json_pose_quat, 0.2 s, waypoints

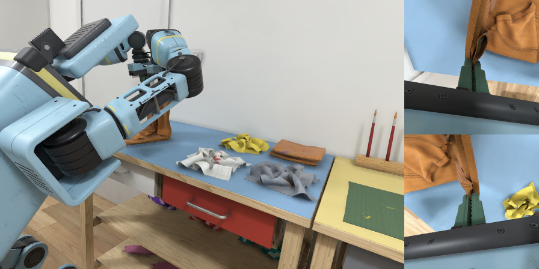R 595 -103 973, 22 -7 -97, 94 -26 23, 3. L 633 37 976, 23 -6 -97, -93 26 -24, 3. Base. Camera -184 -722 1058, 85 48 -23, 51 -86 9
{"right": {"position": [0.595, -0.103, 0.973], "rotation": [0.097, 0.791, 0.601, 0.067], "gripper": 0.003}, "left": {"position": [0.633, 0.037, 0.976], "rotation": [0.072, -0.599, 0.792, -0.096], "gripper": 0.003}, "base": [0.000, 0.000, 0.000]}

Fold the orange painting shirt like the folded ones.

{"right": {"position": [0.571, -0.096, 0.971], "rotation": [0.106, 0.790, 0.599, 0.076], "gripper": 0.000}, "left": {"position": [0.608, 0.044, 0.973], "rotation": [0.078, -0.598, 0.790, -0.108], "gripper": 0.000}}
